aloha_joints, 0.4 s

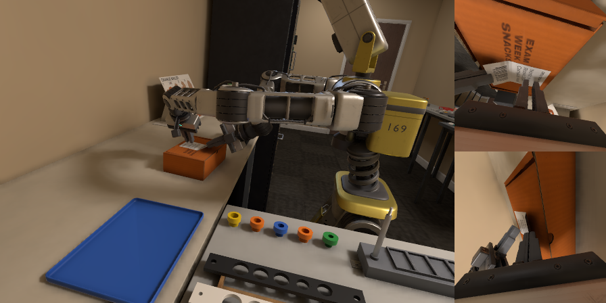R joints 92 6 -115 106 -155 86 26, 496 31 956, 87 2 -50, -50 -1 -87, 0. L joints 87 21 -95 56 -58 64 -62, 581 37 962, 1 -58 -82, 100 2 0, 9. Torso joints 429. Base. Camera 155 906 1277, 28 -90 -34, -94 -33 9
[1.519, 0.359, -1.662, 0.984, -1.012, 1.116, -1.087, 0.08, 1.597, 0.098, -2.011, 1.853, -2.698, 1.504, 0.462, 0.00, 0.429, 0.000, 0.000, 0.000]

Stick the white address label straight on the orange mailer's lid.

[1.495, 0.347, -1.663, 0.963, -1.017, 1.105, -1.105, 0.09, 1.598, 0.098, -2.009, 1.852, -2.694, 1.503, 0.459, 0.00, 0.429, 0.000, 0.000, 0.000]
